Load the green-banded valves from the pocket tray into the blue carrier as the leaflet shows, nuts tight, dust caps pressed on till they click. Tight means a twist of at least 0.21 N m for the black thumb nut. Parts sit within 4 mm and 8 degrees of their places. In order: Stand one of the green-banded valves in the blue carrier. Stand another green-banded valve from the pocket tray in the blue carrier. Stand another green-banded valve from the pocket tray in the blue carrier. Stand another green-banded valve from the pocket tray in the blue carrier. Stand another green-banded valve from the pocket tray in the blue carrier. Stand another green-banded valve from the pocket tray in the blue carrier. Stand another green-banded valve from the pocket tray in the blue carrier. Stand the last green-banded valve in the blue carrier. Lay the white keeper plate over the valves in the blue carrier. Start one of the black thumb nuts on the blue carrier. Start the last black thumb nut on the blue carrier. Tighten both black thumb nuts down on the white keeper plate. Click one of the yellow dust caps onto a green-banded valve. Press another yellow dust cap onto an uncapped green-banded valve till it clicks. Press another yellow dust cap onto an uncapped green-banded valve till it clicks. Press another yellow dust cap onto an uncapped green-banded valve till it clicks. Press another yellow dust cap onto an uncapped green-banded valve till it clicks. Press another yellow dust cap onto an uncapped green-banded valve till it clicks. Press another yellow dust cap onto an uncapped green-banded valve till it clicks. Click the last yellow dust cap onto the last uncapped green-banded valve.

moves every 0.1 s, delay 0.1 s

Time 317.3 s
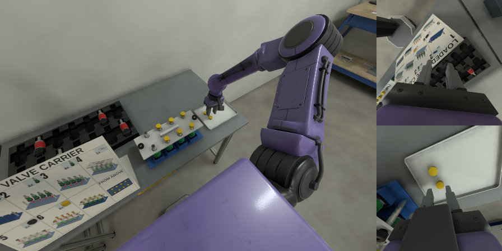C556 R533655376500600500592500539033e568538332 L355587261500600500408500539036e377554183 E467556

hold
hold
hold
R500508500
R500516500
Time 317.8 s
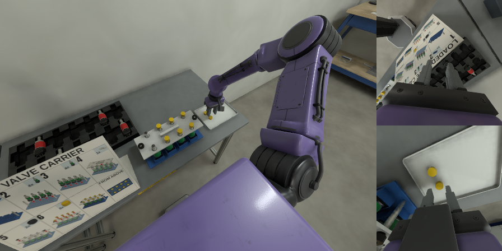C556 R534655376500600500592500539033e568538332 L355587261500600500408500539036e377554184 E467556

R500522500
R500523500
R499520501
R500516500
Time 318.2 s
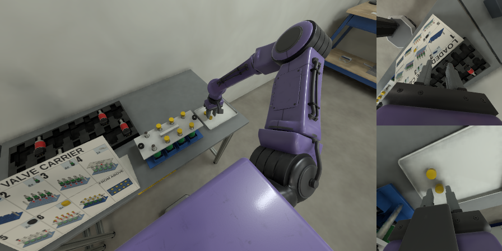C556 R534662377500600500592500539033e565542335 L355587261500600500408500539036e377554184 E467556

R500510500
R500505500500500501467
hold
hold
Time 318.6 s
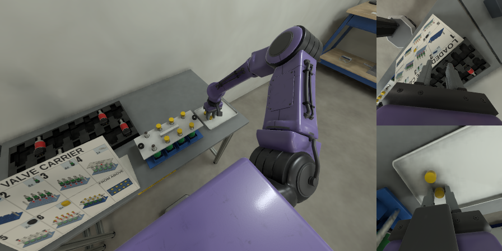C556 R534665377500600500592500539023e565544336 L355587261500600500408500539036e377554184 E467556

hold
R500498500
R500488500
R499473499e508483489
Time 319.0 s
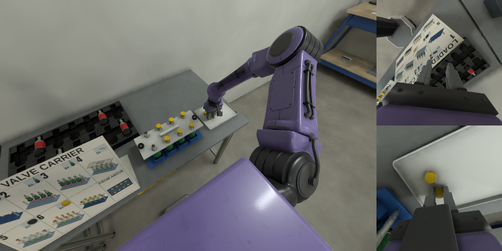C556 R534664377500600500592501539023e565543335 L355587261500600500408500539036e377554183 E467556

R495452495501499500500e512470481
R489437488502498501500e514460472
R478429478503497502500e510454466
R467431467503497502500e504453462
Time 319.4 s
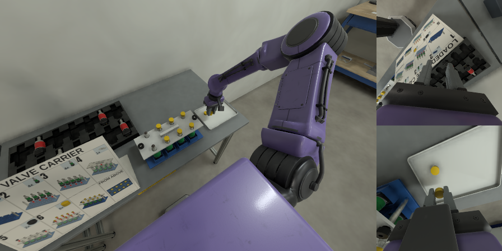C556 R530647374498600502591501541023e569532327 L355587261500600500408500539036e377554183 E467556

R456439457503496502500e495455463
R448448449502496502500e486460466
R442459444502497502500e477464470
R439468441e469470474
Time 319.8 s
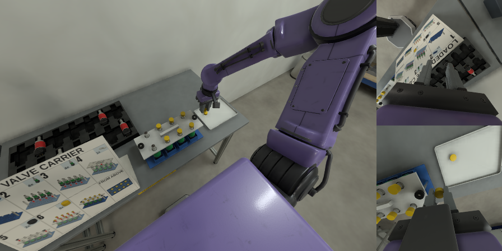C556 R515629360496600506590501544023e566518316 L355587261500600500408500539036e377554184 E467556

R436476440500498500500e462475478
R434481439499496500500e458481482
R432486439498488498500e456488488
R431489439497479498500e456495495
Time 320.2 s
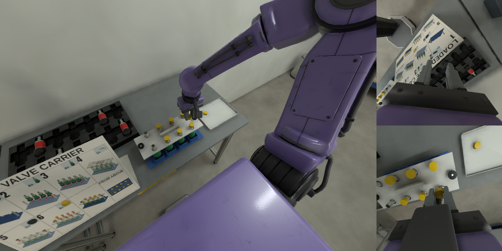C556 R495621341496600507588500548023e553510309 L355587261500600500408500539036e377554184 E467556

R431493439497469497500e455502502
R431495441497462497500e455508507
R435497446497461497500
R443499454497463498500
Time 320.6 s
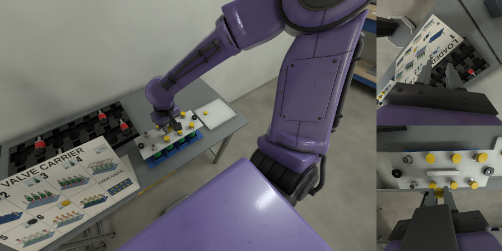C556 R473619322499600503565498576023e538511310 L355587261500600500408500539036e377554184 E467556

R457504466497473498500
R471507477498483499500
R484507487498492500500
hold
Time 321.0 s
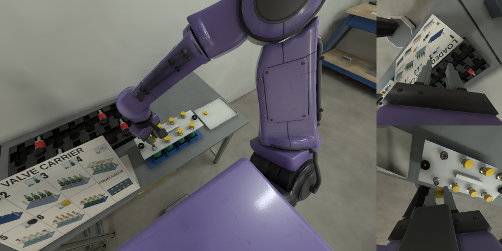C556 R462621313501600501544499590023e528515311 L355587261500600500408500539036e377554184 E467556

R498502498
hold
hold
hold
R500508500
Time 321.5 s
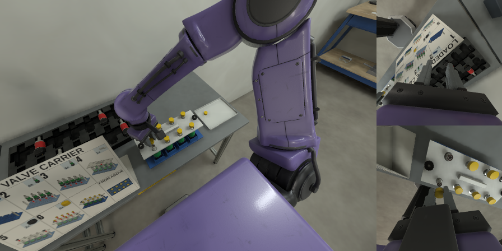C556 R461621313500600500544500590023e528515312 L355587261500600500408500539036e377554184 E467556

R500517501
R500524501
R499526501
R499523500e488509505
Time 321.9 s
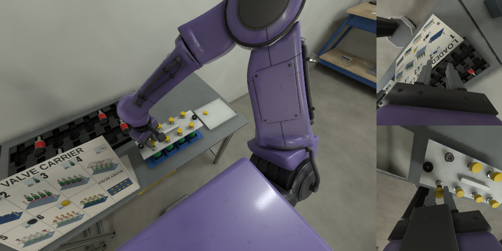C556 R461628313500600500544500590023e524517313 L355587261500600500408500539036e377554184 E467556

R500519500e491508505
R501515500e493507504
R501513500e493505502
Re495503501
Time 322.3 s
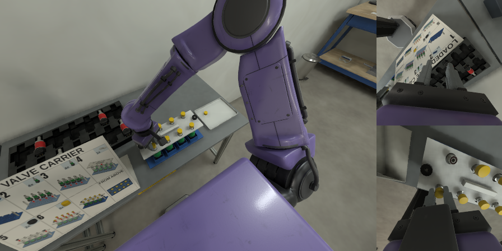C556 R461633313500600500544500590023e521520314 L355587261500600500408500539036e377554184 E467556

hold
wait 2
R500502500
R500499500
hold
